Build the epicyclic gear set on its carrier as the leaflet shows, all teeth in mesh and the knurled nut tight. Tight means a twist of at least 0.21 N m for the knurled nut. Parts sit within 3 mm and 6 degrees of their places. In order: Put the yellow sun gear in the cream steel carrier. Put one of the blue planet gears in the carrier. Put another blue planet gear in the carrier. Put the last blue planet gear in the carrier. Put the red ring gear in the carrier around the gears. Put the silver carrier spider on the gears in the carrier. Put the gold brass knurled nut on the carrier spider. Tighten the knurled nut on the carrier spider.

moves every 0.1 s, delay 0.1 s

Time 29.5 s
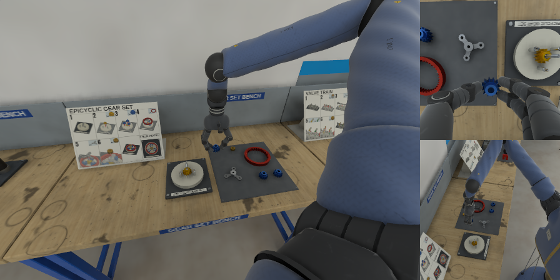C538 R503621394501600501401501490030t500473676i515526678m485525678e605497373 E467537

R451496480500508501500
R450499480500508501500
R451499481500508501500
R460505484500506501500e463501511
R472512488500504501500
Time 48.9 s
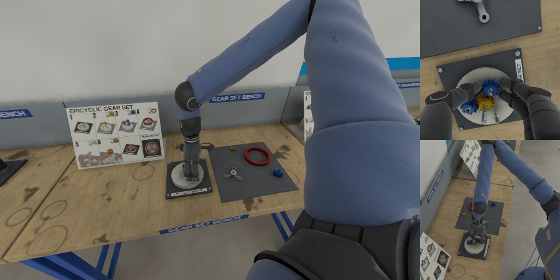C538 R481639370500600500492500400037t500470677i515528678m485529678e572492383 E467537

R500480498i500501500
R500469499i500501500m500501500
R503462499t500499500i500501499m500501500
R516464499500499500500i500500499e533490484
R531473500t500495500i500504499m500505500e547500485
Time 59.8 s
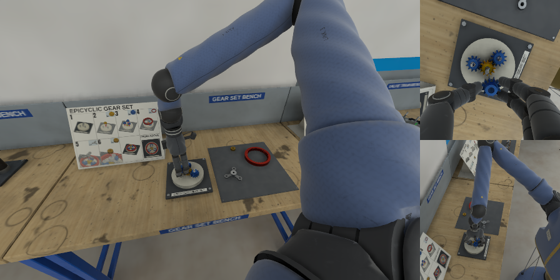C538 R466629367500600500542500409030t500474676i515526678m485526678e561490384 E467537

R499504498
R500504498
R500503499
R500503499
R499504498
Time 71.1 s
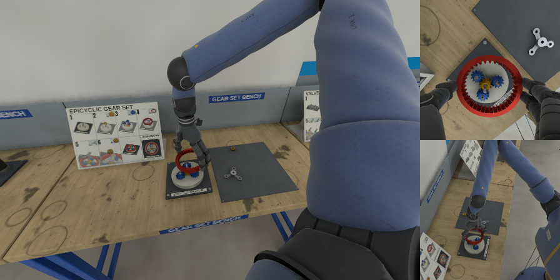C538 R475624374501600501580499440128t500423676i515572678m485573678e571486379 E467537

R492519495e492519513
R497513498e497512508
R499505498
R499500498
hold
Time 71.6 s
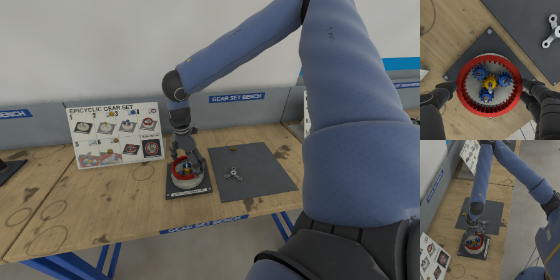C538 R473631373500600500580500440128t500423676i515572678m485573678e567490382 E467537

R500498499
hold
hold
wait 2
R500499498
R501501498
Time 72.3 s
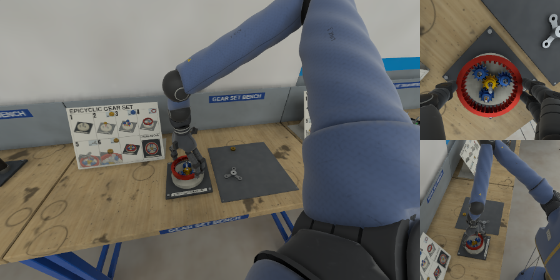C538 R473631373500600500580500440128t500423676i515572678m485573678e567490382 E467537

R501502498
R500503499
R499503499
R500503499
R500503499
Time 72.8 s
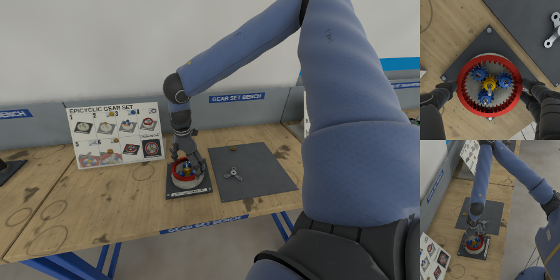C538 R473633373500600500580500440128t500423676i515572678m485573678e567492383 E467537

R500503498
R500503498
R500503498
R500503499
R499503499
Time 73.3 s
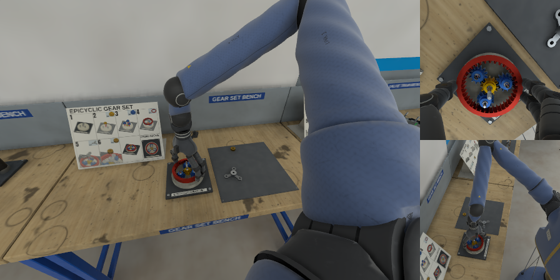C538 R473636373500600500580500440128t500423676i515572678m485573678e566493384 E467537

R499503499
R500503498
R500503498
R499502499
R500498499
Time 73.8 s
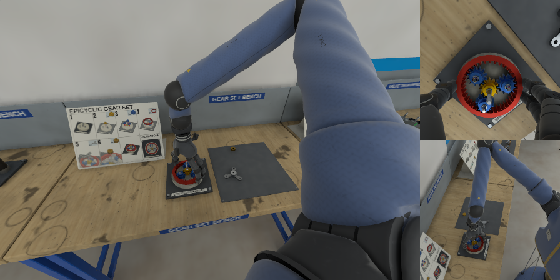C538 R473639373500600500580500440128t500423676i515572678m485573678e565494385 E467537

hold
hold
hold
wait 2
R499498499500497500500
R499498499500494500500
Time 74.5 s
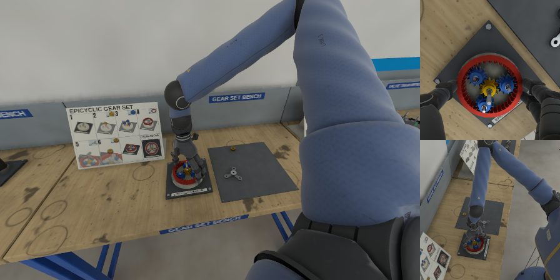C538 R473639373500600500580500440128t500423676i515573678m485573678e565494385 E467537

R499498498501493500500
R500499498500493500500t500512502i500491501m500491501
R500499499500495500500t500504501i500497501m500497501
Rt500499500i500501500m500501500
Rt500498500i500502500m500502500
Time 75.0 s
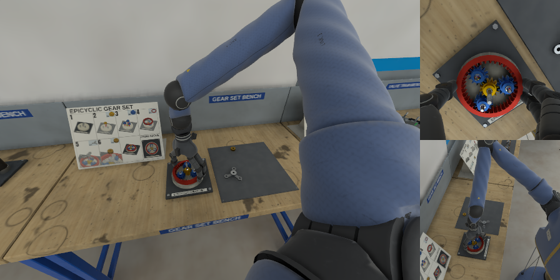C538 R473639373500600500587500450129t500422676i515574678m485574678e564493385 E467537

Rt500497500i500503500m500503500
Rt500496500i500504500m500504500
Rt500495500i500508500m500507500
Rt500497500i500506500
hold
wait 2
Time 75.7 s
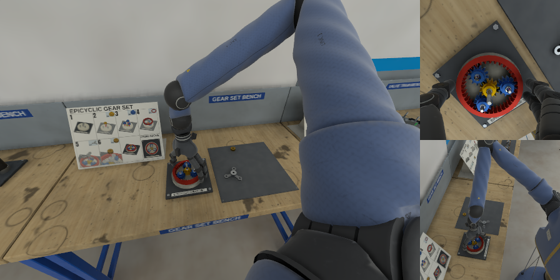C538 R473639373500600500587500450145t500415676i515583678m485583678e564493385 E467537

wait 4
R499498498
R499497498
R500494499
R500491499
R500487498
R500484498
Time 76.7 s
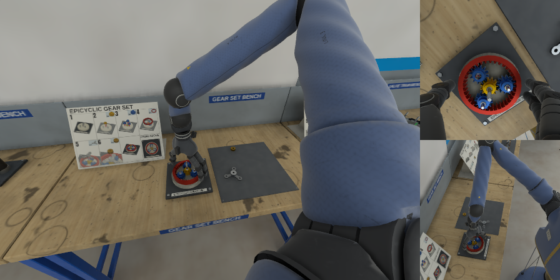C538 R473635373500600501587500450145t500415676i515583678m485583678e565491383 E467537

R499480499
R499476499t500506500i500495500m500495500e511493494
R500473498t500514500i500487500m500487500
R504472499500501500500i500487500m500487500
R512478499t500508500i500488500m500487500
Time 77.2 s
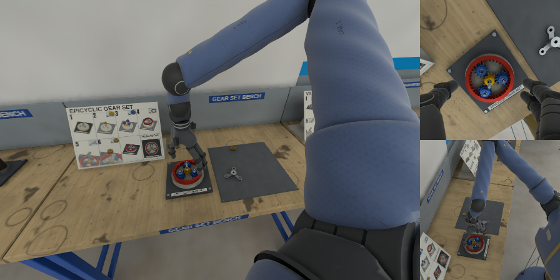C538 R473624373500600501586500450126t500425676i515574678m485574678e569487380 E467537

R522486500500501500500t500504500i500487500m500487500
R528494501t500504500i500487500m500487500
R530499501500501500500t500506500i500488500m500487500e533510496
R529501500t500508500i500488500m500487500e533512497
R530501500500501499500t500509500i500488500m500487500e532512496
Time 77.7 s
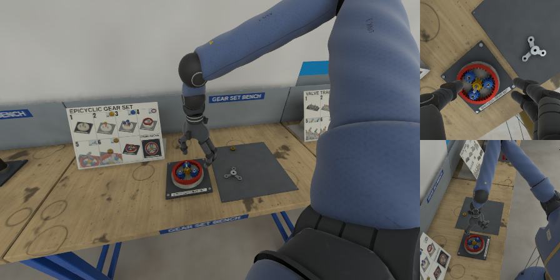C538 R487620374499600501585501448098t500434677i515555678m485555678e585486375 E467537

R530500500t500510500i500488500m500488500e532512494
R529501500500501499500t500510500i500488500m500488500
R529502500500502499500t500509500i500488500m500488500
R529503501t500511500i500488500m500488500
R529506500500501499500t500512500i500489500m500490500
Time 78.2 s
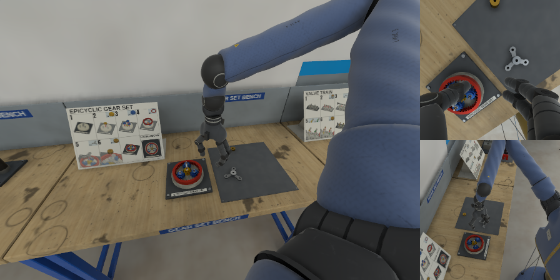C538 R505621375500600500584501446062t500450677i515535678m485534678e606494370 E467537

R528508500t500512500i500495500m500495500
R527510500500501500500t500512500i500496500m500497500e533524493
R526511500t500512500e531525493
R523513500500501499500t500502500i500496500m500497500e525524496
R519513499500501499500t500502500i500499500m500499500e520521497
